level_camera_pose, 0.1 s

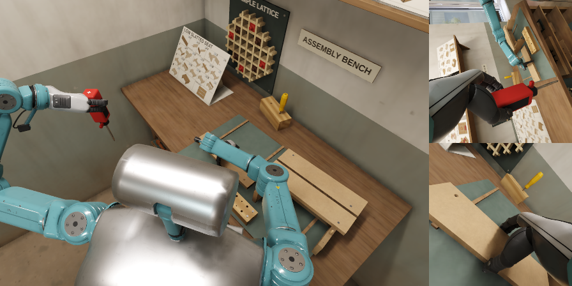R 51 926 691, 0 100 0, 76 0 65, 74, tips 15 0 125, 24 89 126, 6 89 125. L -371 507 586, 13 61 78, -99 0 17, 36, tips 15 -21 124, 24 -72 126, 6 -71 125. Base. Camera 959, 0 77 64, 100 0 0
R513731423500600500576500565074t500500500i500500500m500500500 L407627396513561578401500517036t500500500i500500500m500500500 B500500500

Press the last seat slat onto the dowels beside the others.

R513730423500600500576500565059t502539497i499480499m499479496 L407627396513561578401500517020t504464487i498521494m499518493
